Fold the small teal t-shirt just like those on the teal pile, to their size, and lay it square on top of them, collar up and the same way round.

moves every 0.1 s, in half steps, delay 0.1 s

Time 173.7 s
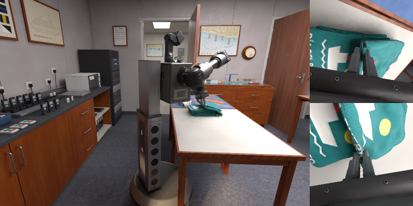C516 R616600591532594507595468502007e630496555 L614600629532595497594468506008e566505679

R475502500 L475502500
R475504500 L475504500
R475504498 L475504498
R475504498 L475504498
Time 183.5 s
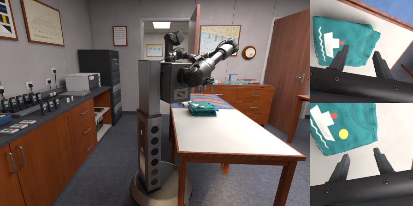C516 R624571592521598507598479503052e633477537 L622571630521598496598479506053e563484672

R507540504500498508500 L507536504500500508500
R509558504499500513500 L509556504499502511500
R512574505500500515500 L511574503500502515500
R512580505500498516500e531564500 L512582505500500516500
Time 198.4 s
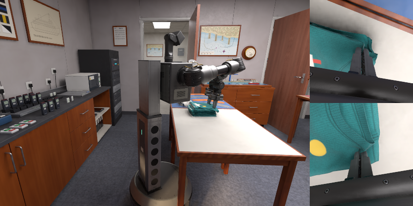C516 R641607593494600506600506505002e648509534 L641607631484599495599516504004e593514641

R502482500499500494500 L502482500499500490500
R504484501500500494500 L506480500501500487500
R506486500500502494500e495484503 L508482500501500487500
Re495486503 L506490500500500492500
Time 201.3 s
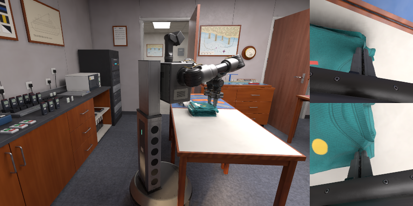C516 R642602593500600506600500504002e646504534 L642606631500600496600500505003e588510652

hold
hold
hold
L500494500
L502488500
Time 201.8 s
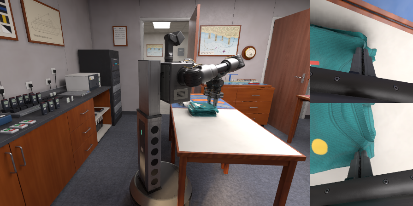C516 R642602593500600506600500504002e646504534 L642606631500600496600500505003e588510653

L502484500
L504484499
hold
L502496500
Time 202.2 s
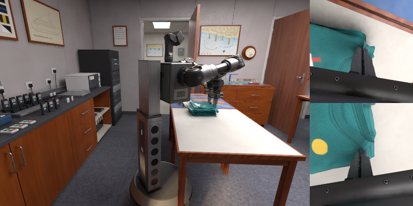C516 R642602593500600506600500504002e646504534 L642602630500600496600500505003e588508652

hold
hold
R504498499 L502500501
R506498499 L509500502
R508500498 L511502501
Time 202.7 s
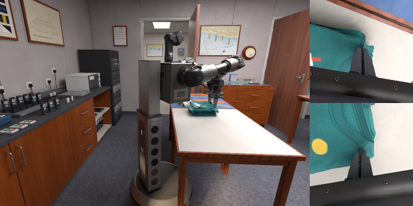C516 R642602593500600506600500504002e646504534 L643602631500600495600500505003e588508652

R510502499 L513502501
R511502501 L515502500
R511502501 L515502500
R510502499 L514502498
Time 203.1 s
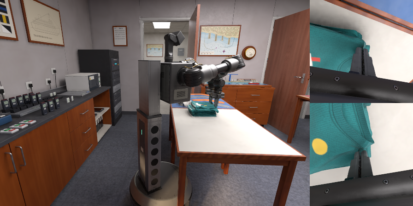C516 R644602593499600506600500504002e647505534 L646603631500600495600500505003e589509649

R510502499 L513500501
hold
L502500500
L500500500
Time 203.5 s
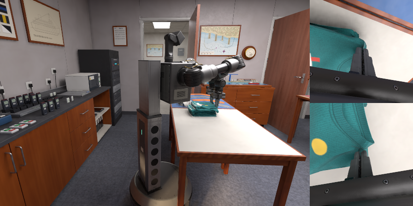C516 R646603593499600506600500504002e647505534 L648603631500600496600500505003e590510647

hold
L500500500
R500506500 L500508500498500500500
R500512500502500500500 L500516500
R500514500 L500518500
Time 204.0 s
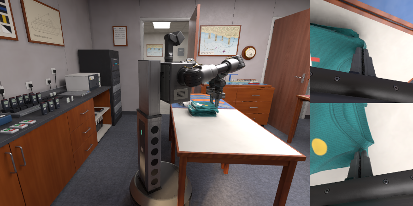C516 R646603593500600506600500504002e647506534 L648604631500600495600500505003e591510647

R500512500500500500516 L500514500500500500516
R506508499 L506508500
R513504501500500500524 L513502501500500500528
R517502502 L518500499
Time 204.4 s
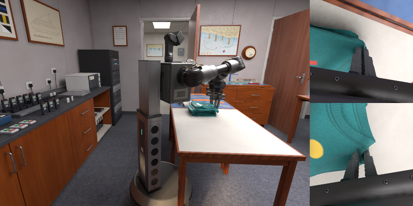C516 R647606593500600506600500504018e647507534 L649607631500600495600500505010e591513646

R521500501500500500504 L521502501500500500510
R523500500 L523502500
R525500500 L523502502
R525498500 L525500502
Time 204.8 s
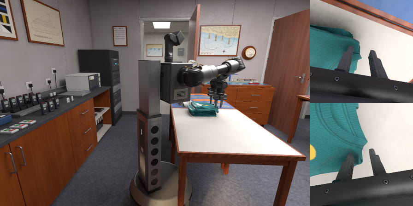C516 R651606593499600506600500504034e647508534 L653607631500600494600500505034e594515641

R525496500 L525498500
R521492501 L521492501
R513486503500500500503 L513484501
R501474506 L500468506
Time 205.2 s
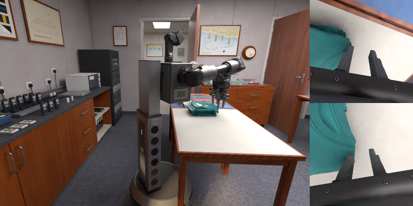C516 R656605593499600506600500504034e647508534 L658606631500600494600501505034e596518634

R488460509500500498504 L485454512500500498504
R479444505500500494500e489454499 L474440511501500496500
R473432501502500491500e489444490 L466432503502500491506
R464428495501502487500e487442489 L455428493501500487500
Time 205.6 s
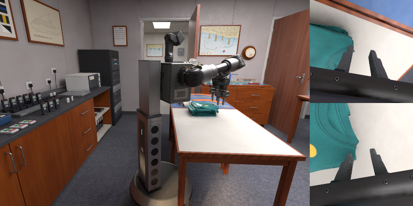C516 R655597595501600506600499505038e646502534 L656598633501600495600499505039e593510640

R452430492500502485504e482440492 L444428492500500485500
R440434493500500485500e477440498 L432432493498500486500
R431440495499500488500e472446505 L422440495499498488504
R426450494499502488500e470452512 L418450494499498490500
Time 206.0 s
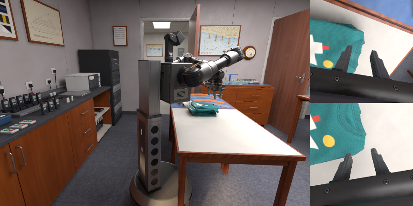C516 R645582593511599507599488504042e642489532 L644583632512599495599488504040e581495658

R424460493499502490504e468458519 L417460490499500490500
R421474491500500492500 L417474490500500492500
R424486495500500492500 L420486494500500494500
R452496498 L450498496
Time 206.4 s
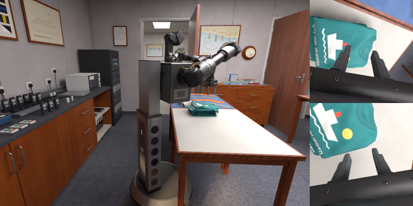C516 R628574592520598507598480503046e636480535 L627573630521598496598479505044e567488671

L481500499
R501502498
L504502499
hold
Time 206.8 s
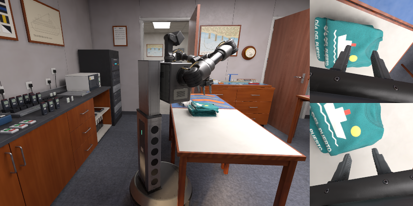C516 R622573592522597507597478503046e633479538 L620573630522597496597478505044e563487674

L498500500
R497498503
R497498503 L498500500
hold
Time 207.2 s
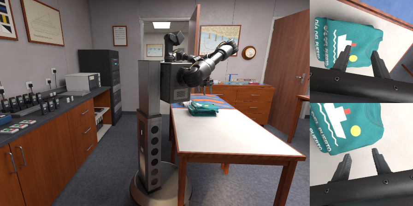C516 R622573592522597507598478503046e633479538 L620573630522598496598479505044e564487674

hold
R486510495499500504500 L484508496500500502500
R471524493500498506500 L471522493499500504500
R463542493499498511500 L466542494499500511500
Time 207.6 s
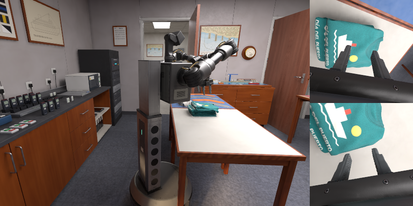C516 R621574592520598507598479503046e633479539 L619574630521598496598479505044e563487674

R464556497500500515500 L465558499500500515500
R470570497501500518500e523554511 L468572498500500516500e522538496
R475580498499498519500 L475578498499502519500e526540495
R481576499500498516500 L481574499498502517500
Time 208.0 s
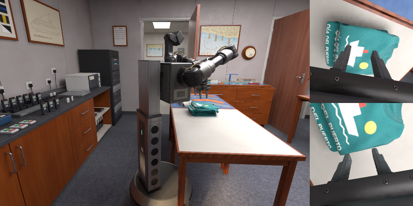C516 R613585591511599506599489504046e637488541 L611585629512599495599488505044e566493675

R487568499500500515500 L487568499500500515500
R496552499500500508500 L494554500500500508500
R500540500 L500542500501500504500
R502528501500500502500 L504530499
